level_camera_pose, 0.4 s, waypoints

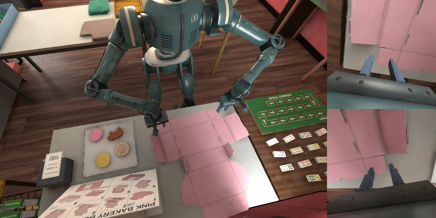R -32 776 332, 12 99 2, -95 12 -27, 40. L 333 776 434, -12 99 -4, -95 -13 -27, 40. Base. Camera 831, -1 87 49, 100 1 0
R492694333512599502405512473040 L583694359488599496405487473040 B500500500

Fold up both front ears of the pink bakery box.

R493704333512599503405512472040 L581704359488599496405487473040
